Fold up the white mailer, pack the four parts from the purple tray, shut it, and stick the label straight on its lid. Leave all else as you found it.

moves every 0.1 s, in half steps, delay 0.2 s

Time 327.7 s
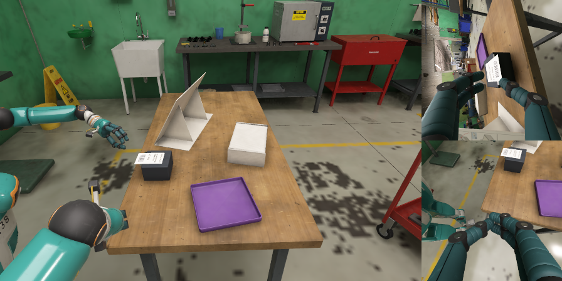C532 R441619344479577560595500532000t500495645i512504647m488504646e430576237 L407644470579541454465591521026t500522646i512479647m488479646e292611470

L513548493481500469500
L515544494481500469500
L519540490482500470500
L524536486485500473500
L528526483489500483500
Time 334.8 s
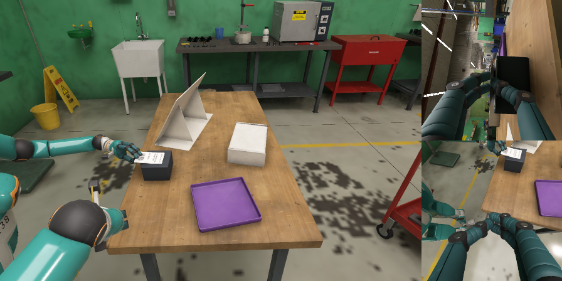C532 R441619344479577560595500532000t500495645i512504647m488504646e430576237 L423653462586500449500600500000t500505645i512492646m488493646e310638454

L489424491500502500500t500491496i500507497m500507497e467468527
L486426481503504504500e466460529
L485438453507508508500e466456529
L483454427511514513500
L481474410513516518500
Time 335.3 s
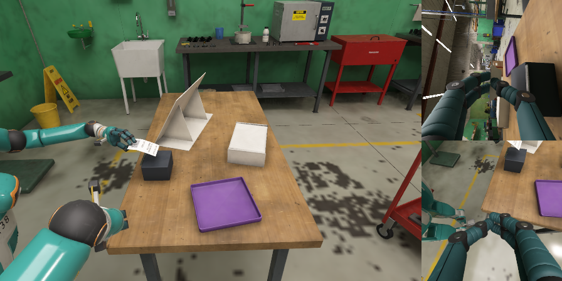C532 R441619344479577561595500532000t500495645i512504647m488504646e430576237 L420634457585504447497600503000t500505645i512492646m488493646e301629461

L483476406515516518500
L485478407515516518500
L485478407515518518500
L484478404515518518500e519426536
L484478404515518518500
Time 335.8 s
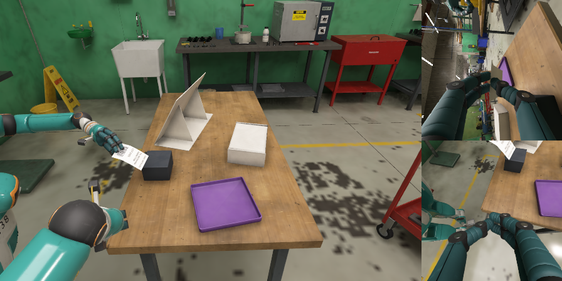C532 R441619344479577560595500532000t500495645i512504647m488504646e430576238 L415628431573525437482597518000t500505645i512492646m488493646e297614469

L483478406515516518500
L486480414514514517500
L491488447508510511500
L496496482
hold
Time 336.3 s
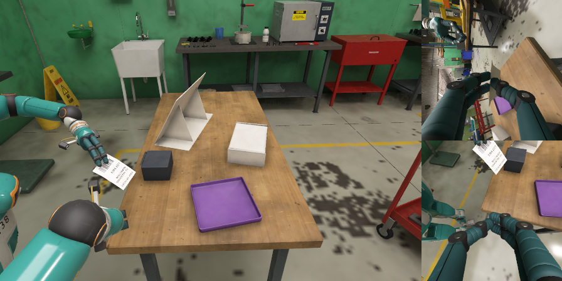C532 R441619344479577560595500532000t500495645i512504647m488504646e430576237 L411624409560543432472590533000t500505645i512492646m488493646e306598476

L500498500500500500500
hold
hold
hold
hold
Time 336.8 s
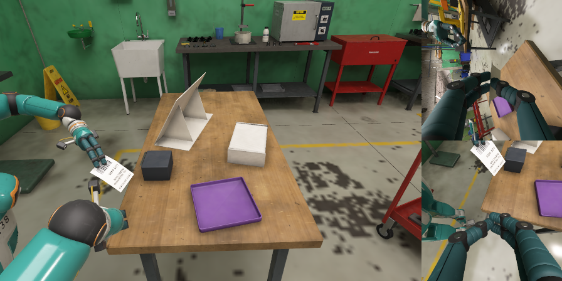C532 R441619344479577560595500532000t500495645i512504647m488504646e430576237 L411623409559543432471590533000t500505645i512492646m488493646e306598476

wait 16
Li500507498m500508496
hold
hold
hold
hold
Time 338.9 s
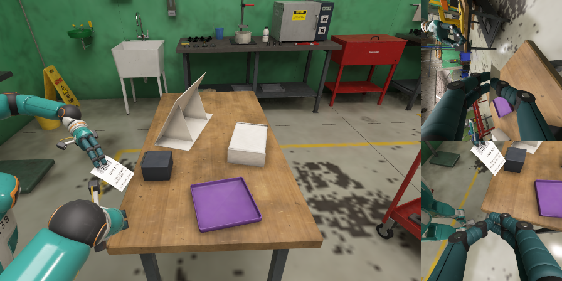C532 R441619344479577560595500532000t500495645i512504647m488504646e430576237 L411623409559543432472590533000t500505645i512492647m488493646e306598476

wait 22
Li500508496m500507497
hold
hold
hold
hold
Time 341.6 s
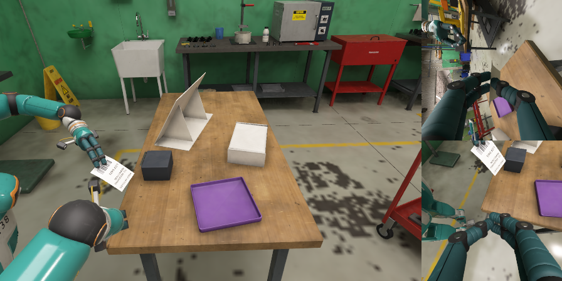C532 R441619344479577560595500532000t500495645i512504647m488504646e430576237 L411623409559543432472590533000t500505645i512492646m488493646e306598476

B500498501
B501495504
B501492507
B501488509
B502485511
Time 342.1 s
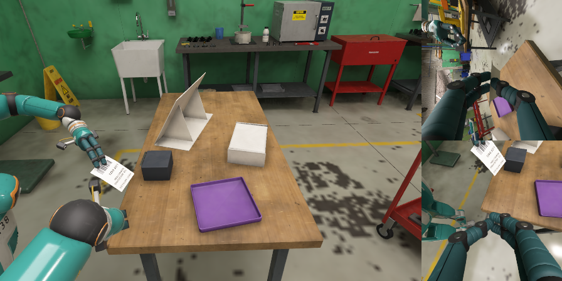C532 R442619344479577560594500533000t500495645i512504647m488504646e433576237 L411623408560543433471590532000t500505645i512492646m488493646e306598474

L501500498 B502483513
B502480516
B503477518
B504475520
B504472521
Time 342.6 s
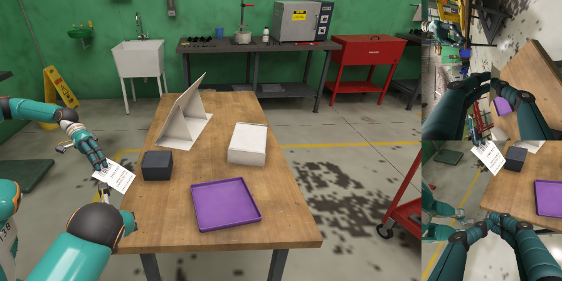C532 R447619341475577559592500538000t500495645i512504647m488504646e444576234 L413624404564543436470590531000t500505645i512492646m488493646e305598464

B504470523
B504468525
B504466527
B505465528
B505463529
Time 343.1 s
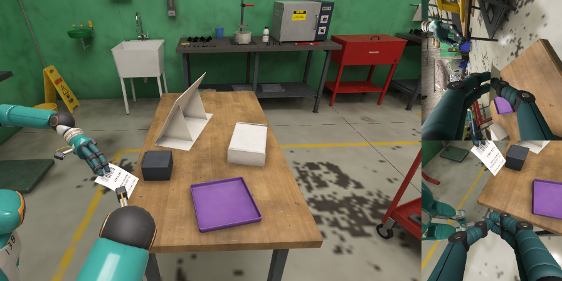C532 R457619338470577556589500546000t500495645i512504647m488504646e463576231 L418624397569543442467590528000t500505645i512492646m488493646e304598448

B505462529
B506462530
L500500500 B506461531
B506461531
B506460531
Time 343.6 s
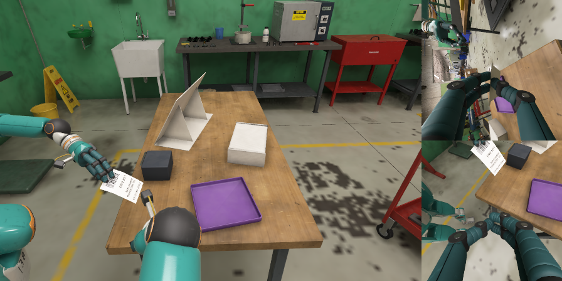C532 R470619335464577553583500556000t500495645i512504647m488504646e488576230 L424623390575543450464590524000t500505645i512492646m488493646e306598427

B505460531
B505461531
B505462530
B505463529
B505465528
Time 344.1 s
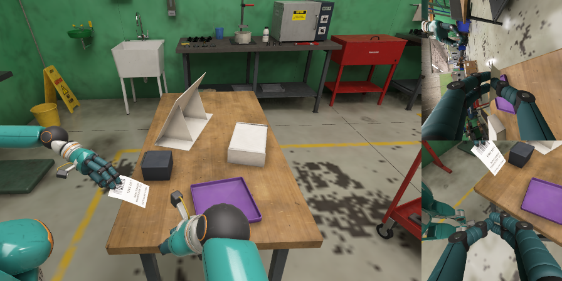C532 R483619334458577548576500565000t500495645i512504647m488504646e513576231 L431624383580543459461590520000t500505645i512492646m488493646e309598406

B505466527
B505467525
B504469524
B504471523
B504474521
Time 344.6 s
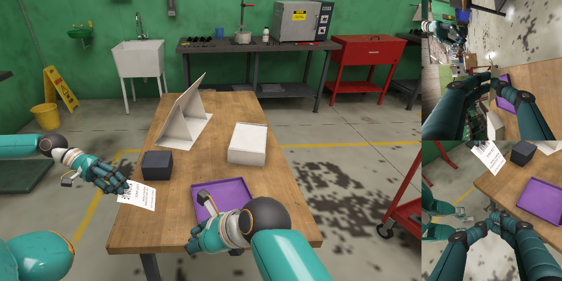C532 R495619334454577544569500572000t500495645i512504647m488504646e535576235 L438624378584543467460590516000t500505645i512492646m488493646e314598389

B503476519
B502479516
B502482514
B502485512
B502487510
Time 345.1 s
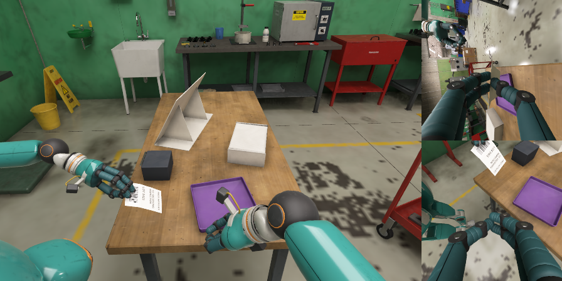C532 R502619335451577541564500577000t500495645i512504647m488504646e549576239 L443624374586543473459590513000t500505645i512492646m488493646e319598377

B501490507
B501494505
hold
B500499501
B500498501
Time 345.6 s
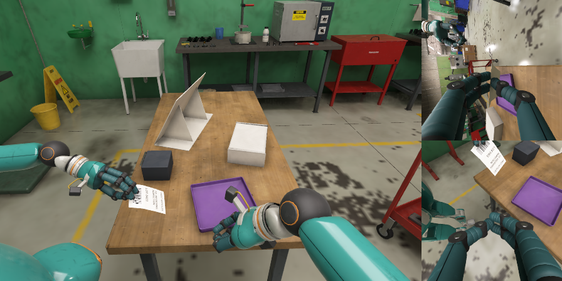C532 R505619335450577539562500578000t500495645i512504647m488504646e554576241 L445624373587543475458590512000t500505645i512492646m488493646e321598373

B500495503
B500493504
B501491506
B501490507
B501488508
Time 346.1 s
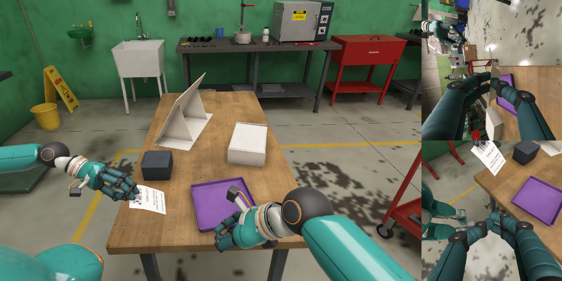C532 R507619335449577539561500579000t500495645i512504647m488504646e557576241 L446624373587543476458590512000t500505645i512492646m488493646e322598371

B501486509
B502484511
B502482513
B502480514
B502478514
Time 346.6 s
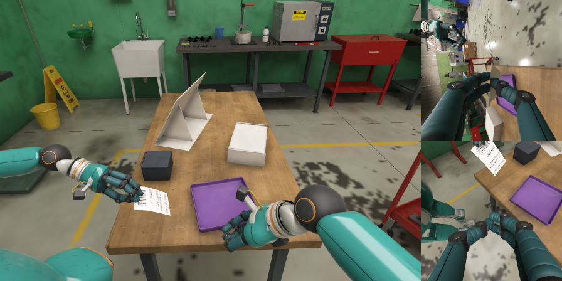C532 R512619335448577537558500581000t500495645i512504647m488504646e566576243 L449624371588543480458590510000t500505645i512492646m488493646e326598364

B502477515
B502475517
B502474518
B503472519
B503471520
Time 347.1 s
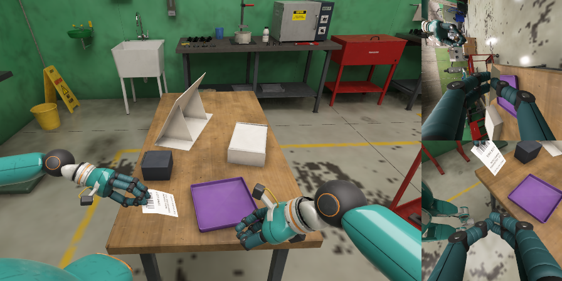C532 R520619336446577534553500585000t500495645i512504647m488504646e579576247 L456624368589543485457590507000t500505645i512492646m488493646e333598354

B503469521
B503468522
B503467523
B504466523
B504464524
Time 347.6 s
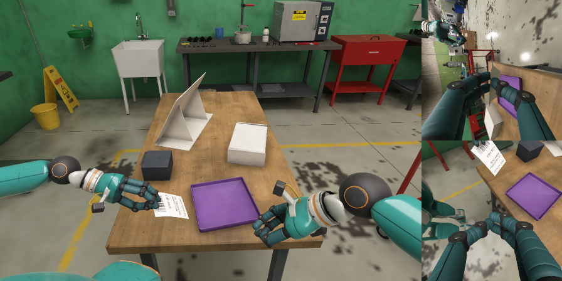C532 R530619338443577529546500589000t500495645i512504647m488504646e597576254 L464624364590543492457590504000t500505645i512492646m488493646e342598340

B504463525
B503463525
B504462526
B504461527
B504461527
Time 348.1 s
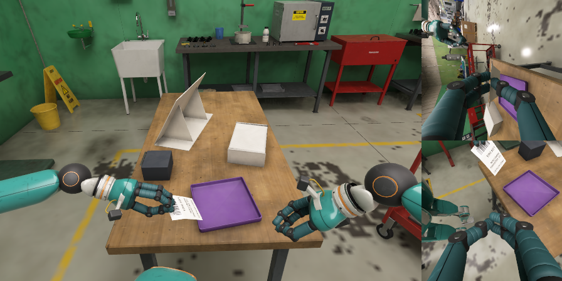C532 R543619341441577524537500593000t500495645i512504647m488504646e617576264 L474624361590543501457590500000t500505645i512492646m488493646e355598326

B504460527
B504460527
B504459528
B504459528
B505459528
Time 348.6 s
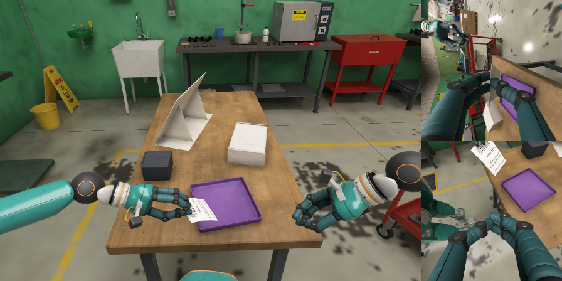C532 R556619345439577517528500596000t500495645i512504647m488504646e637576277 L486624358590543510457590495000t500505645i512492646m488493646e371598311

B505459527
B504459528
B504459528
B504459528
B504460527
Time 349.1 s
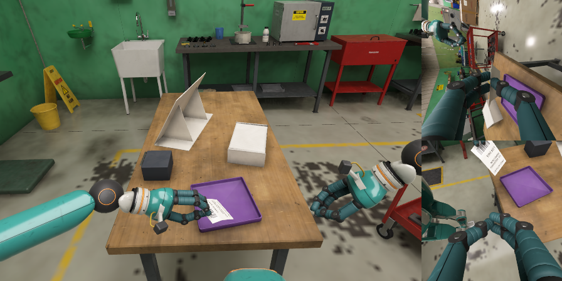C532 R569619352437577511517500598000t500495645i512504647m488504646e657576292 L498624357588543519458590491000t500505645i512492646m488493646e389598298

B504461527
B504461526
B504461526
B504463525
B504464525
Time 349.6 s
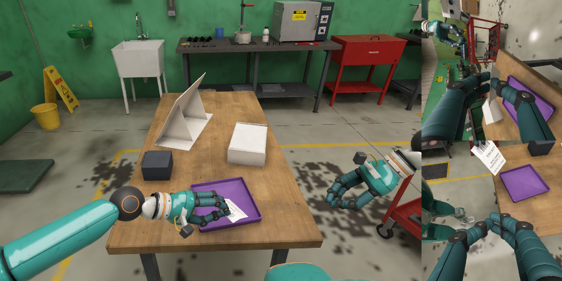C532 R581619359436577504508500600000t500495645i512504647m488504646e675576308 L509624357586543528459590487000t500505645i512492646m488493646e407598287

B504464524
B503465524
B503466523
B503468522
B503469521
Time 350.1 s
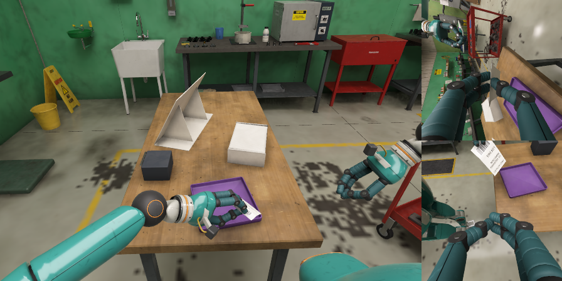C532 R591619366436577499498500600000t500495645i512504647m488504646e689576324 L520624358583543536460590483000t500505645i512492646m488493646e424598279

B503470520
B503472519
B503473518
B502475517
B502477516
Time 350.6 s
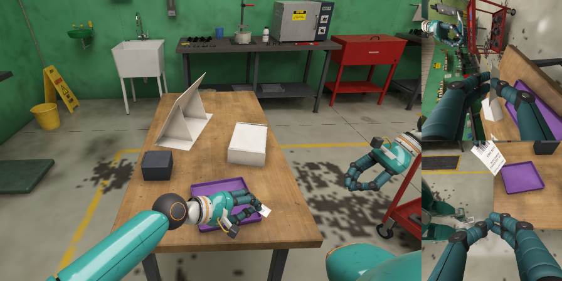C532 R598619373436577494491500600000t500495645i512504647m488504646e699576339 L528624360580543542462590480000t500505645i512492646m488493646e438598274

B502478515
B502480514
B502481513
B502483511
B501485510
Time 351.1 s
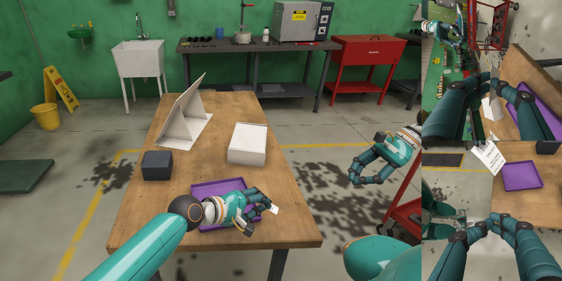C532 R603619379437577490485500599000t500495645i512504647m488504646e706576350 L534624361577543546463590478000t500505645i512492646m488493646e449598271

B501488509
B501489508
B501491506
B500493504
B500495503
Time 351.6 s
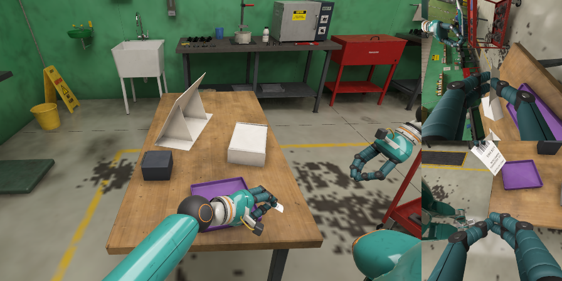C532 R606619382437577488482500598000t500495645i512504647m488504646e710576356 L537624362576543549463590477000t500505645i512492646m488493646e456598269

hold
hold
B500498502
B500495504
B500491506
